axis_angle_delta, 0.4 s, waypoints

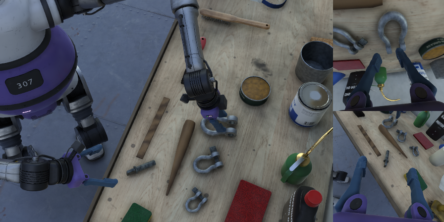R 589 125 133, 0 83 -56, 100 0 0, 100. L 580 510 84, 23 34 -91, -84 55 0, 37. Camera 1089 51 1273, -45 23 -86, 43 90 2

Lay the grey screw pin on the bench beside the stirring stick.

right position: 0.0 0.0 0.0; rotation: 0.07 -0.02 -1.00 0.1; gripper: 10.0
left position: -0.9 -1.4 6.8; rotation: -0.27 0.94 -0.23 0.3; gripper: 10.0
